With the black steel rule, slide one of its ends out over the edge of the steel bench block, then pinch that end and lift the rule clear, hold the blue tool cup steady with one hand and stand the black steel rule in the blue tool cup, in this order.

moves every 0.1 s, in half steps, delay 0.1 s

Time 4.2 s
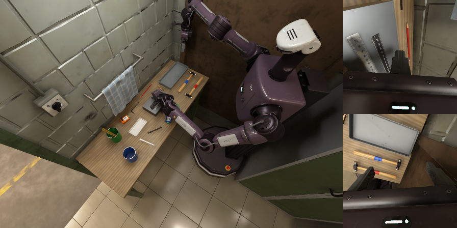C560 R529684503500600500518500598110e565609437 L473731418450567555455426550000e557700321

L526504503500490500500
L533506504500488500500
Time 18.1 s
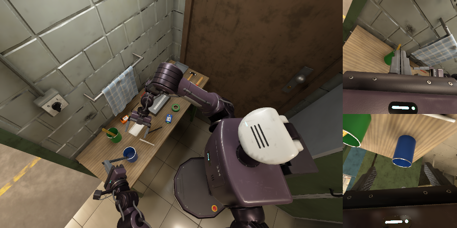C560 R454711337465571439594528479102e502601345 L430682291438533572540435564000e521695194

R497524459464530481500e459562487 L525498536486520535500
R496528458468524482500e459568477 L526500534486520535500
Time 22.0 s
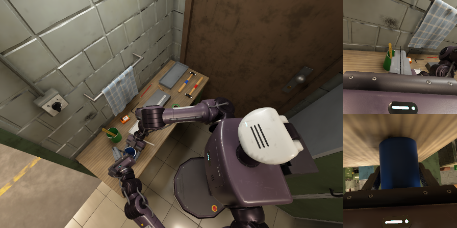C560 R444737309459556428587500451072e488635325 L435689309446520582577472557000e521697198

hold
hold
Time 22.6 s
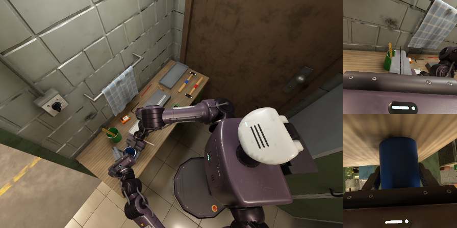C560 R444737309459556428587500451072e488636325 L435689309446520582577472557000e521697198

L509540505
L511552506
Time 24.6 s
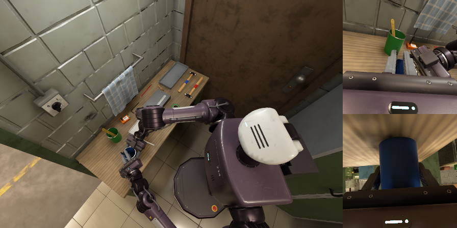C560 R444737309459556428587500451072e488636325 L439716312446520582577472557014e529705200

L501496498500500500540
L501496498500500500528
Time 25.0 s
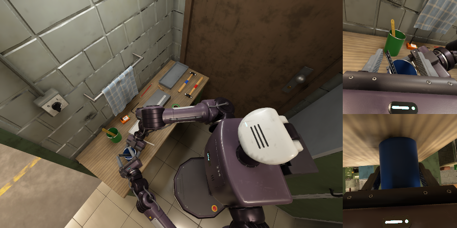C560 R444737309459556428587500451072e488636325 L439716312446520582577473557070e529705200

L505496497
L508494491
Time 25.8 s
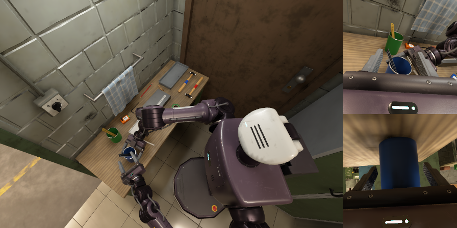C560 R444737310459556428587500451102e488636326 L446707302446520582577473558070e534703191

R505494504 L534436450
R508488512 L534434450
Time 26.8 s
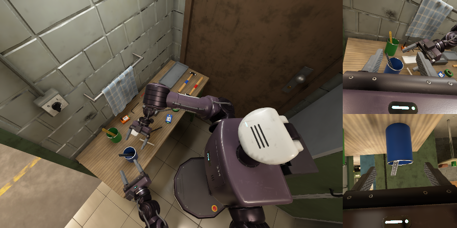C560 R452719324459556428587500451102e491618339 L455690289446520582577473557070e541694176

R524428538e548422558
R517448527e541444544
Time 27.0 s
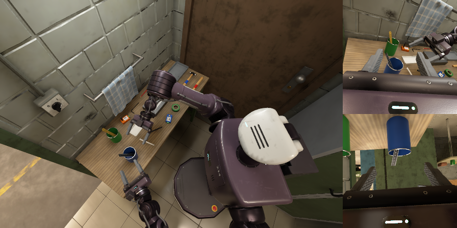C560 R455708330459556428587500451102e496609345 L455690289446520582577473557070e541694176

R510470513e527468527
R503488505
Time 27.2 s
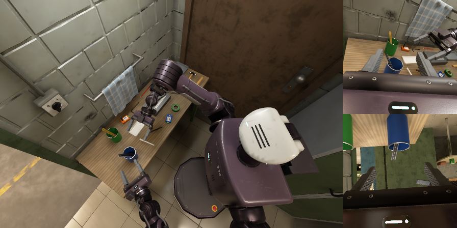C560 R457703333459556428587500451102e501602350 L455690289446520582577473557070e541694176

hold
R501500498
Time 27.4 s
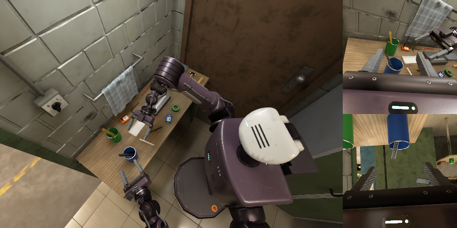C560 R457703333459556428587500451102e503601351 L455690289446520582577473557070e541694176

hold
hold
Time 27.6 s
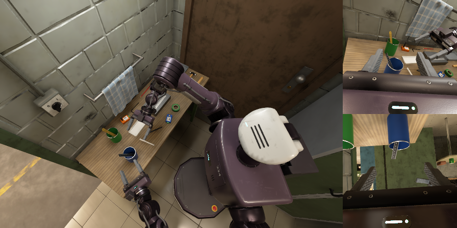C560 R457703333459556428587500451102e503601351 L455690289446520582577473557070e541694176

hold
R503498500
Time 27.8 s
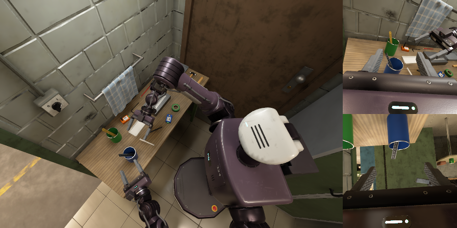C560 R457703333459556428587500451102e503601351 L455690289446520582577473557070e541694176

hold
hold
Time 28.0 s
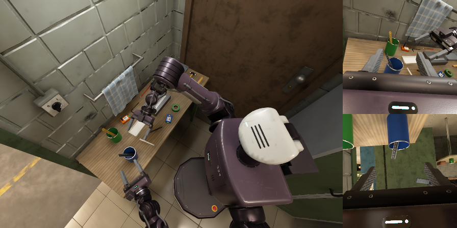C560 R457703333459556428587500451102e503601351 L455690289446520582577473557070e541694176

hold
hold
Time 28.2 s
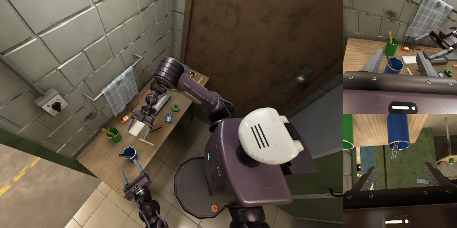C560 R457703333459556428587500451102e503601351 L455690289446520582577473557070e541694176

done
